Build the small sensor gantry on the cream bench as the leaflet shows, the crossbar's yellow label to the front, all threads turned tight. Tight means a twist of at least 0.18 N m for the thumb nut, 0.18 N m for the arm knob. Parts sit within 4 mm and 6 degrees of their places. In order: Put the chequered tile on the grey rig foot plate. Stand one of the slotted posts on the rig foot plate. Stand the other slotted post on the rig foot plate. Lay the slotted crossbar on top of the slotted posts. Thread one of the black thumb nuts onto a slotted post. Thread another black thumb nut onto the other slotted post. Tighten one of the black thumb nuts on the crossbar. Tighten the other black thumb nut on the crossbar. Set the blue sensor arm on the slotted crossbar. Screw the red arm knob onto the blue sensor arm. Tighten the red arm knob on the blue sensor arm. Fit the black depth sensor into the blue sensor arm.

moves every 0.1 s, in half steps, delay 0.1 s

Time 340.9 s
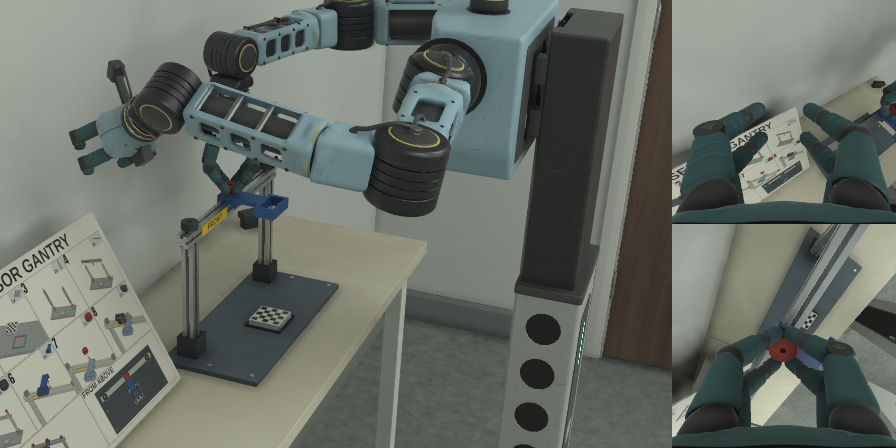C524 R464672667500600500600500506000t520492630i519508630m481508630r481490630e513615727 L426636600448557564578500563038t518527631i519473631m481473631r481527631e528616545

R503498504500652500500
R503498504502652501500
R503498504502652501500
R505498503500652500500e498500495
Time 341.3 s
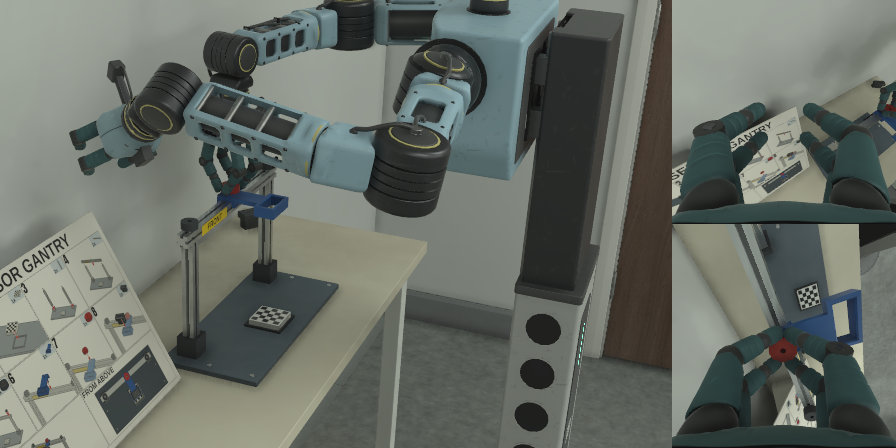C524 R464672667500600500571500430000t520492630i519508630m481508630r481490630e513616727 L426636600448557564578500563038t518527631i519473631m481473631r481527631e528616545

R505498503500652500500
R504498505500650500500
R504498505500650500500e498502495
R503498504500652500500
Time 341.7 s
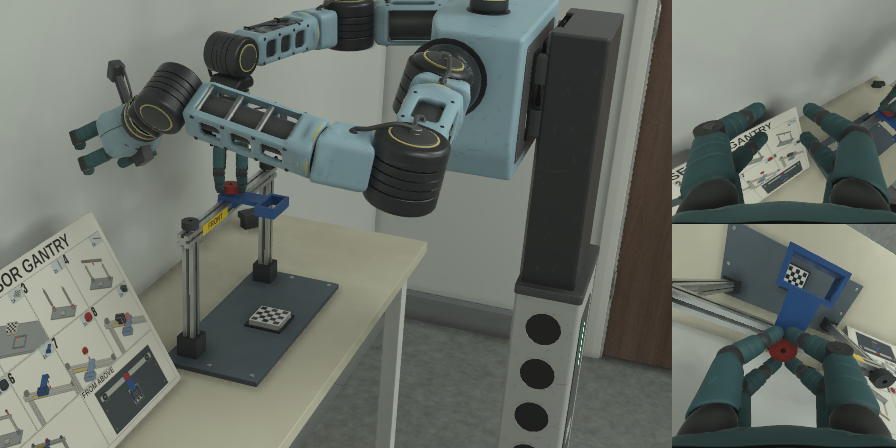C524 R464672667500600500494500400000t520492630i519508630m481508630r481490630e513616727 L426636600448557564578500563038t518527631i519473631m481473631r481527631e527616545

R503498502500652500500
R503498502500652500500e500498496
R505498503500650500500
R505498503500644500500
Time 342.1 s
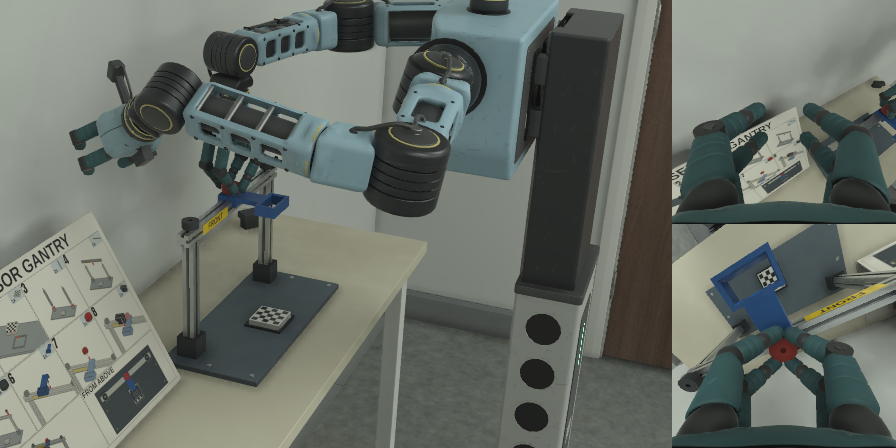C524 R464672667500600500421500438000t520492630i519508630m481508630r481490630e513616727 L426636600448557564578500563038t518527631i519473631m481473631r481527631e527616545

R503498502500604500500i500482491
R503498502500560500500
Ri500481490m500479489r500521489
hold
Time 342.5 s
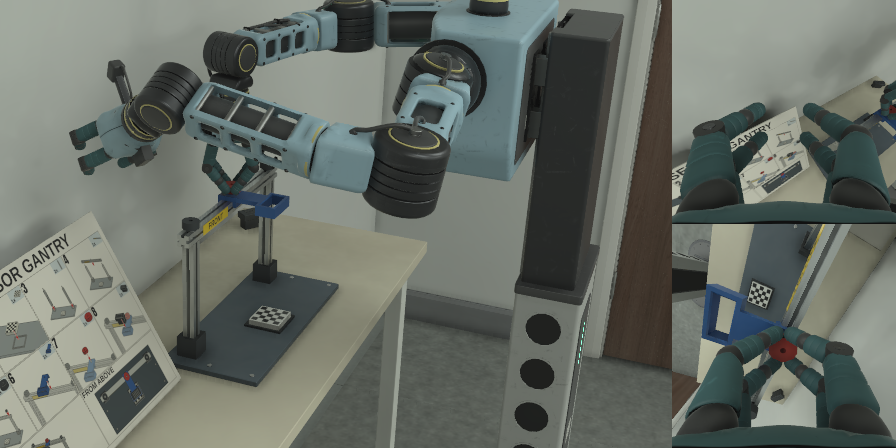C524 R464672667501600500400501497000t520492630i519508630m481508630r481490630e513617727 L426636600448557564578500563038t518527631i519473631m481473631r481527631e527617546

hold
hold
hold
R503498502500516500500
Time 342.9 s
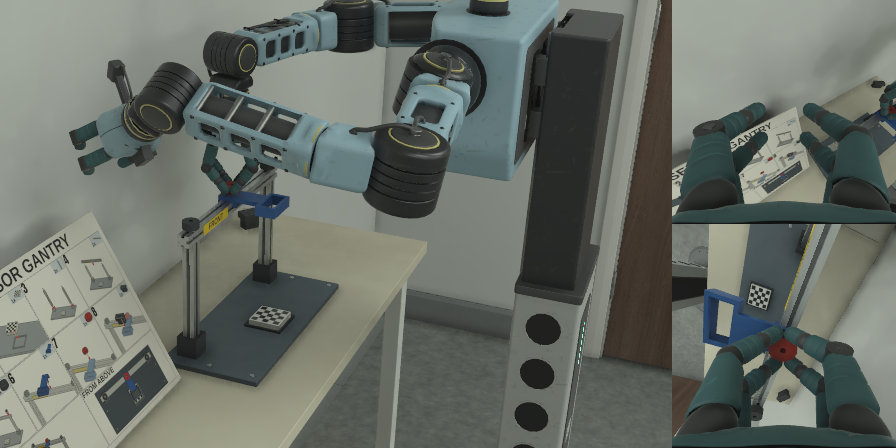C524 R464672667501600500400501501000t520492630i519508630m481507630r481490630e513617727 L426636600448557564578500563038t518527631i519473631m481473631r481527631e527617546

R503498502500544500500
R503498502500570500500
R504498505500586500500e499496497
R504498505502592501500
